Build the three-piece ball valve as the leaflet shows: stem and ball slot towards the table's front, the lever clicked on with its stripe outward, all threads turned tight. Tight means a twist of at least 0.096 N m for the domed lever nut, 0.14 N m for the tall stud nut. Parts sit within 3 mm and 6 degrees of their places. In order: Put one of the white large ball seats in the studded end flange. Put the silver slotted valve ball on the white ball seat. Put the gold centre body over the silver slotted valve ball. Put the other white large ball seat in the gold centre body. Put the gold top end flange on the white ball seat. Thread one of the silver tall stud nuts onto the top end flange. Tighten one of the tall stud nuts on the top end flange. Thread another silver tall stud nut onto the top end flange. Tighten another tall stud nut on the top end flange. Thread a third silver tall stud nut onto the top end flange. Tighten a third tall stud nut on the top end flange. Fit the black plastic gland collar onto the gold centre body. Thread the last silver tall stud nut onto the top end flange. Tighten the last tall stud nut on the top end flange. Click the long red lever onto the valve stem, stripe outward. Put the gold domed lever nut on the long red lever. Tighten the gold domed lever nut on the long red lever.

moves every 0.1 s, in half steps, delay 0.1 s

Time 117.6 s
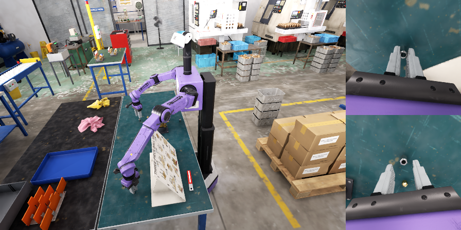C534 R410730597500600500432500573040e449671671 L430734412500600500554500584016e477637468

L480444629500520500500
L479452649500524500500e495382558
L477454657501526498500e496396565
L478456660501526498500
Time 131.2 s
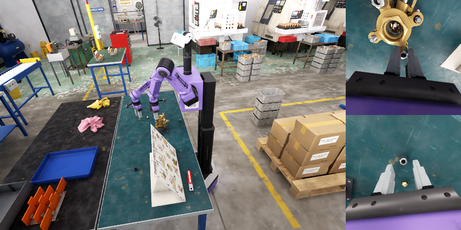C534 R410730597500600500432500573040e449671671 L456707551500600500513500401016e484590502

L500502500500648500500
L500502500500648500500e472564427
L500502500500648500500
L500502500500648500500e477564441
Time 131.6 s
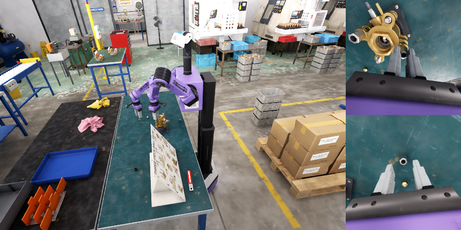C534 R410730597500600500432500573040e449671671 L456707551500600500436500423016e479599490

L500502500500650500500
L500502500500650500500e484560453
L500502500500650500500
L500502500500648500500e488556467
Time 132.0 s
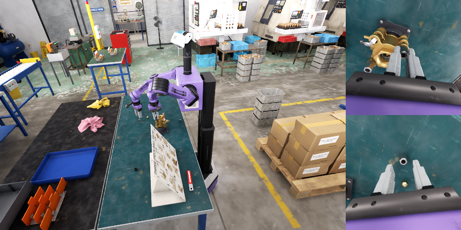C534 R410730597500600500432500573040e449671671 L456707551500600500400500496016e477609483

L500502500500648500500
L500502500500648500500e491554470
L500502500500648500500
L500502500500648500500e492550476
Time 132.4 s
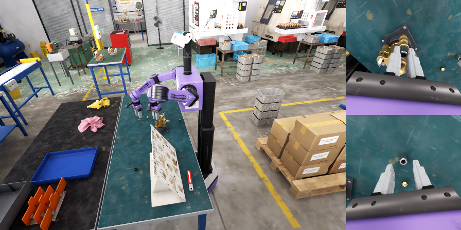C534 R410730597500600500432500573040e449671671 L456707551500600500429500571016e475617478

L500502500500648500500
L500502500500650500500e495546479
L500502500500650500500
L500502500500650500500e496546482
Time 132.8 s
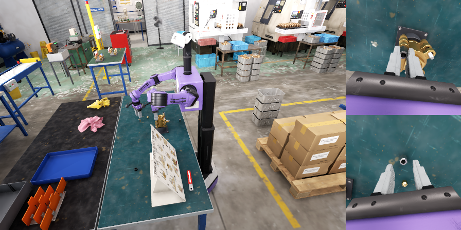C534 R410730597500600500432500573040e449671671 L456707551500600500504500600016e474624475

L500502500500648500500
L500502500500648500500
L500502500500648500500e498542486
L500502500500650500500
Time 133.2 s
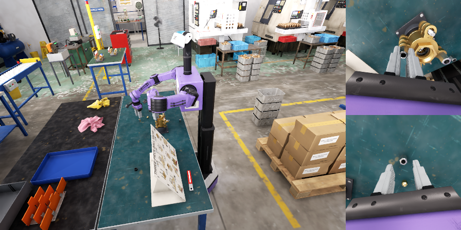C534 R410730597500600500432500573040e449671671 L456707551500600500576500564016e474630472

L500502500500642500500
L500502500500610500500
L500502500500570500500
L500502500500534500500
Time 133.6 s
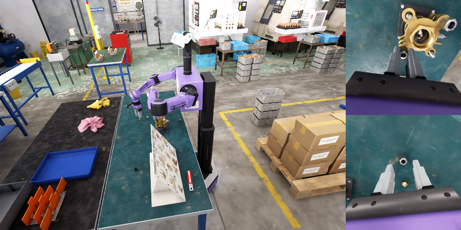C534 R410730597500600500432500573040e449671671 L456707551500600500600500497016e474635471

hold
hold
hold
hold
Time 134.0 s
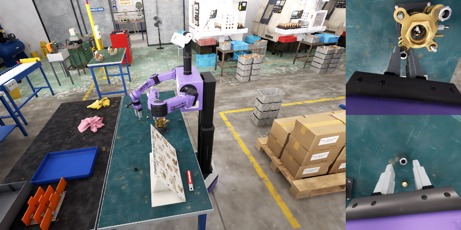C534 R410730597500600500432500573040e449671671 L456707551500600500599500487016e474635471

L500502500500500500513
hold
hold
hold
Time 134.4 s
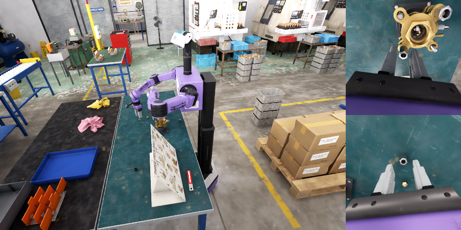C534 R410730597500600500432500573040e449671671 L456707551500600500599500487029e474635471

L502498501500474500500
L502498501500430500500e500486504
L502498501500388500500
L500500500500364500500e501472507
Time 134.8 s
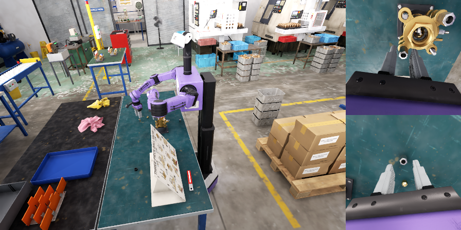C534 R410730597500600500432500573040e449671671 L456707551500600500599500516029e474633472

L500500500500354500500
L500500500500352500500
L500498500500350500500e503464513
L500498500500350500500
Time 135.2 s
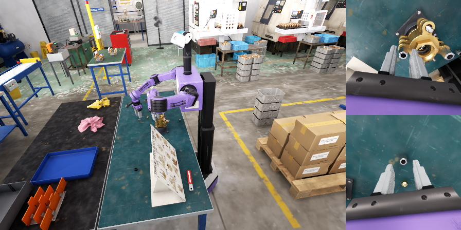C534 R410730597500600500432500573040e449671671 L456707551500600500556500583029e474627473

L500498500500350500500
L500500500500352500500e503460515
L500500500500352500500
L502500501500352500500e503460520
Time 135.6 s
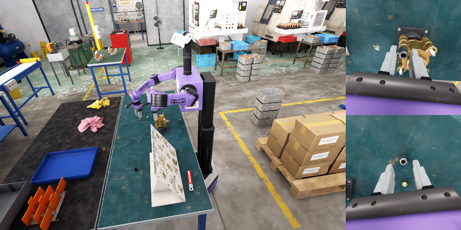C534 R410730597500600500432500573040e449671671 L456707551500600500477500597029e475621476

L500500500500350500500
L500498500500350500500e508454524
L500498500500352500500
L500498500500352500500e509452530
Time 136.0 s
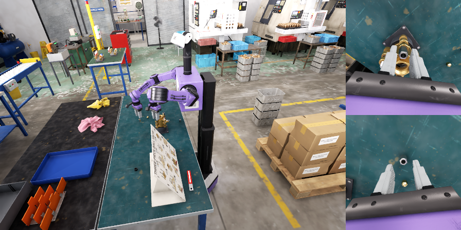C534 R410730597500600500432500573040e449671671 L456707551500600500413500548029e476613480

L500500500500352500500
L500500500500350500500e510448537
L500500500500350500500
L500498500500352500500e515446546
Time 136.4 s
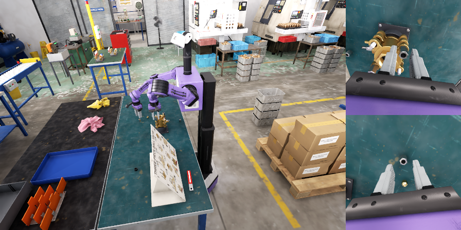C534 R410730597500600500432500573040e449671671 L456707551500600500405500468029e478605486

L500498500500352500500
L500498500501352498500e521446556
L500500500500350500500e522444561
L500500500500350500500
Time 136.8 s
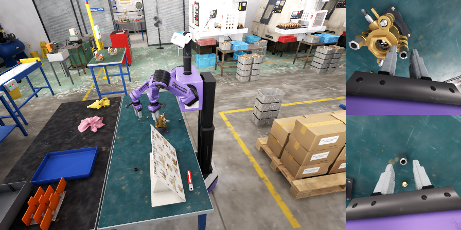C534 R410730597500600500432500573040e449671671 L456707551500600500459500409029e481596494

L500500500500352500500
L500498500500352500500e530450576
L500498500500352500500
L500498500500352500500e530462576
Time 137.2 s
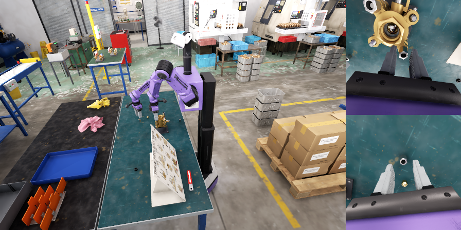C534 R410730597500600500432500573040e449671671 L456707551500600500540500408029e485587507

L498500499500352500500
L498500499500352500500
L498500499500372500500e528480564
L500498500501410503500
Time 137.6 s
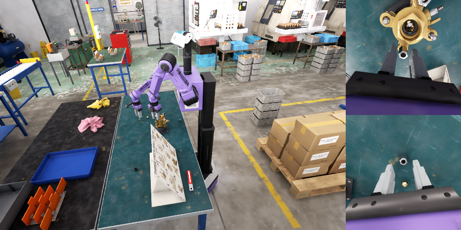C534 R410730597500600500432500573040e449671671 L456707551501600500594499466029e490582520

L500498500501450503500
hold
L501500498500494500500
hold
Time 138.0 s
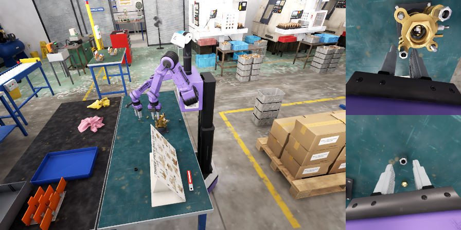C534 R410730597500600500432500573040e449671671 L456707551499600500599501488029e492582523

L500500500500502500471
hold
hold
L500500500500500500500
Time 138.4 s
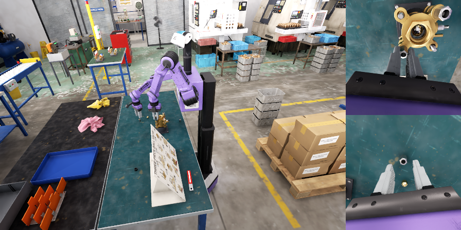C534 R410730597500600500432500573040e449671671 L456707551500600500599500487016e492582523

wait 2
L500500500500546500500
L500500500500592500500e477514450
L500500500500630500500
L500500500501644498500e465530416
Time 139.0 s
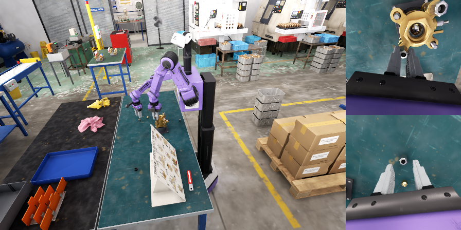C534 R410730597500600500432500573040e449671671 L456707551499600500592501460016e490583517

L502500501501648498500e465538412
L502500501499648497500
L502500501501648498500e466550413
L502500501501648498500
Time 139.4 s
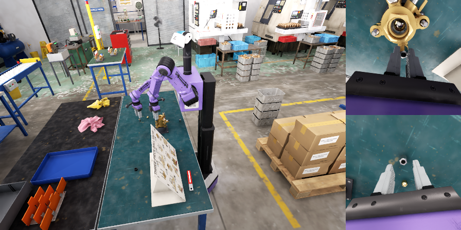C534 R410730597500600500432500573040e449671671 L456707551500600500533500406016e485589504

L502500501501648498500e468560418
L502500501500648500500
L502500501500648500500e473564430
L502500501500648500500
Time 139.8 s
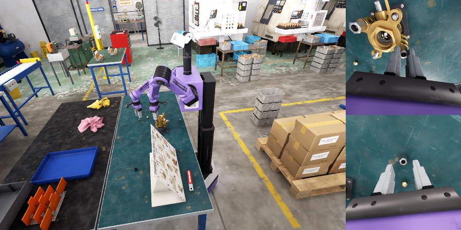C534 R410730597500600500432500573040e449671671 L456707551500600500453500412016e480598492

L503502499501648498500
L501502498501648498500e484560449
L501502498501650498500
L501502498500650500500e488560458
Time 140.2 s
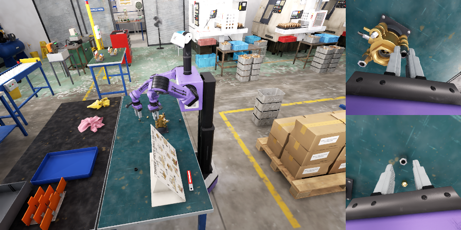C534 R410730597500600500432500573040e449671671 L456707551500600500403500475016e477607484

L500502500500648500500
L500502500500648500500e490554468
L500502500500648500500
L500502500500650500500e491552473
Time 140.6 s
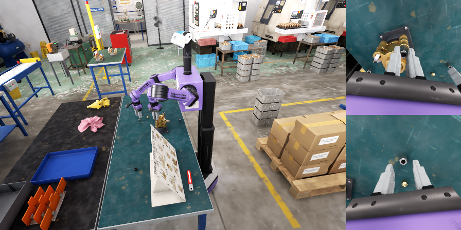C534 R410730597500600500432500573040e449671671 L456707551500600500416500554016e475615479

L500502500500648500500
L500502500501648498500
L500502500501648498500e496546482
L500502500500650500500
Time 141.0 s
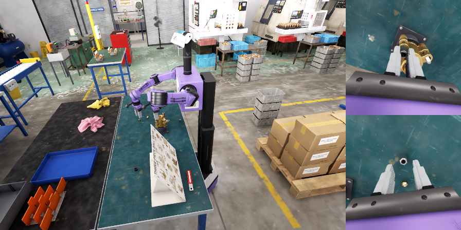C534 R410730597500600500432500573040e449671671 L456707551500600500483500599016e475622475

L500502500500650500500
L499502502500650500500e496540487
L499502502500648500500
L499502502501648498500e497544485
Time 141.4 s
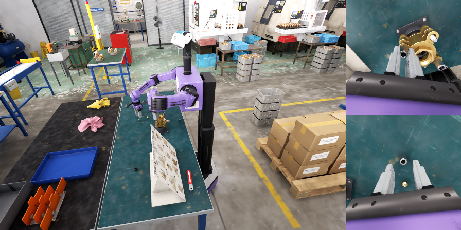C534 R410730597500600500432500573040e449671671 L456707551500600499562501578016e474629473

L499502502501648498500
L499502502501642498500
L499502502501610498500
L501502503501570498500
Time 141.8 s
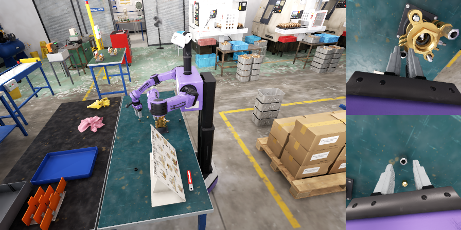C534 R410730597500600500432500573040e449671671 L456707551500600499600500510016e474634471

L501500503500534500500
hold
hold
hold
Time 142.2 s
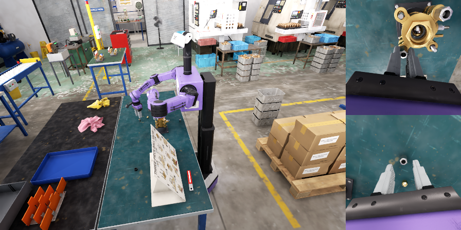C534 R410730597500600500432500573040e449671671 L456707551500600499599500488016e474635471

L501500503500502500513
hold
hold
hold
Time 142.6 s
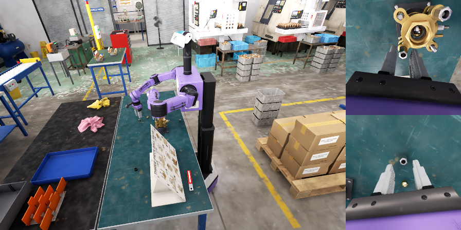C534 R410730597500600500432500573040e449671671 L456707552500600499599500487029e473635472

L501500498502492501500
L501500498502454501500e504500497
L500500500500408500500
L500500500500374500500
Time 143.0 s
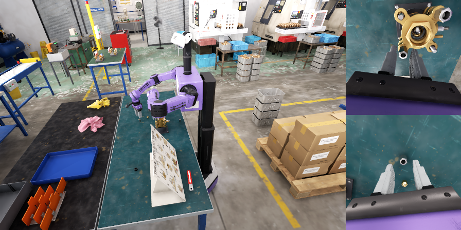C534 R410730597500600500432500573040e449671671 L456707551500600500600500499029e474635471

L500500500500362500500e502466510
L500500500500374500500
L500500500500398500500
L500500500500436500500
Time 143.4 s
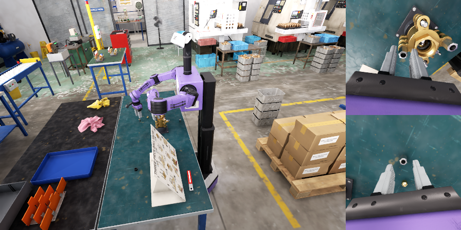C534 R410730597500600500432500573040e449671671 L456707551500600500576500565029e474629473

L500500500500466500500
hold
hold
hold
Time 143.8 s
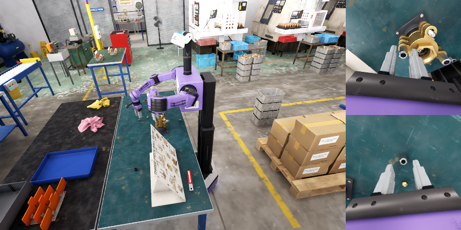C534 R410730597500600500432500573040e449671671 L456707551500600500560500580029e474628473

L500500500500502500471
hold
hold
hold
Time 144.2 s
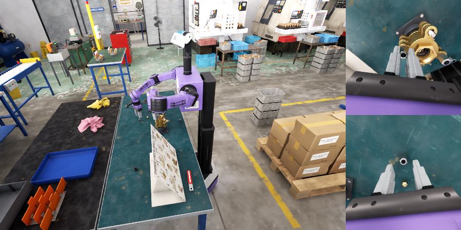C534 R410730597500600500432500573040e449671671 L456707551500600500560500580016e474628473

L500500500500508500500
L500500500500546500500e498518495
L500500500500584500500
L500500500500584500500
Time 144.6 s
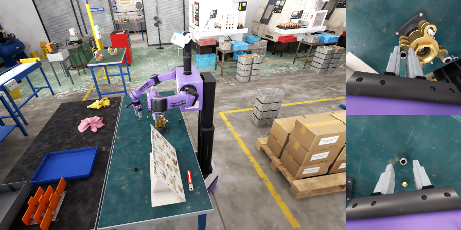C534 R410730597500600500432500573040e449671671 L456707551500600500574500567016e474630473

L500500500500558500500
hold
hold
hold
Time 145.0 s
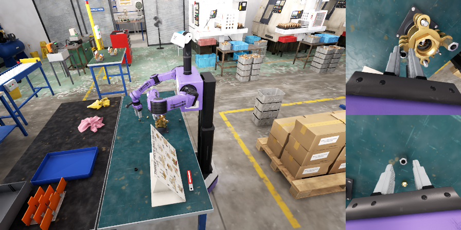C534 R410730597500600500432500573040e449671671 L456707551500600500588500548017e474631472

hold
L503500499500502500512
hold
hold
L500498500500502500500
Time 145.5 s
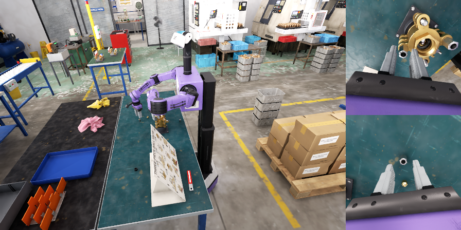C534 R410730597500600500432500573040e449671671 L456707551500600500588500547029e474631472

hold
L499490502
L500480500
L502460501
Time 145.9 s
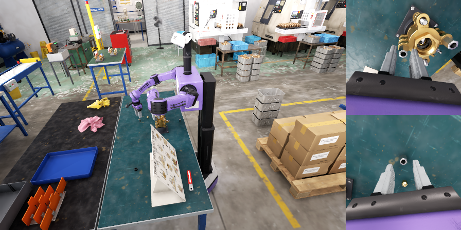C534 R410730597500600500432500573040e449671671 L456707551500600500589500546029e474631472

L502446501500496500500e513476497
L507446508500484500500e509470505
L512456515500468500500e503472508
L518476525500446500500e493466523
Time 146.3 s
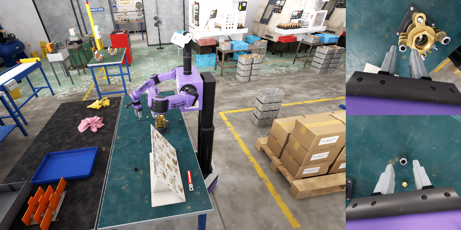C534 R410730597500600500432500573040e449671671 L456699552500600500586500550029e476626472

L524492533500430500500
L528502537500418500500
L531506536501412498507
L529504535500410500500
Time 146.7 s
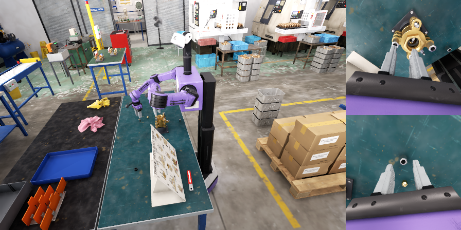C534 R410730597500600500432500573040e449671671 L460697557499600500562500579029e473620478

L527502534500408500500e488456545
L527500534500408500500
L529500535501408498500
L529500535501410498500
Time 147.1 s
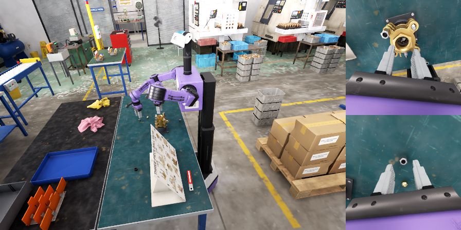C534 R410730597500600500432500573040e449671671 L465698563500600500515500599036e472612486

L529500535500414500500
L525510531500426500500e496462552
L520522526500442500500
L512538515500464500500
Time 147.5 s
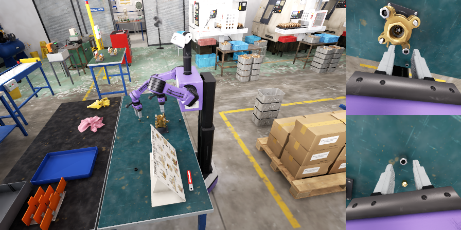C534 R410730597500600500432500573040e449671671 L469698568500600500469500595036e471605494

L507546508
L504546502
L502536501
hold
